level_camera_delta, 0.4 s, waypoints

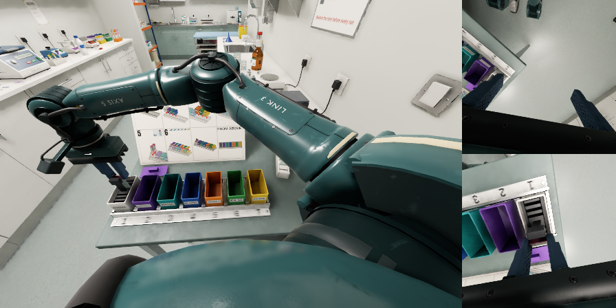R -322 349 271, 1 100 0, -100 1 -8, 25. L -371 186 47, 0 100 0, -82 0 -57, 110. Base. Head -34 45. Camera 468, 0 70 71, 100 0 0

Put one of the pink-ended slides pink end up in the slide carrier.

R500523500500500500498 L500500500 B500500500
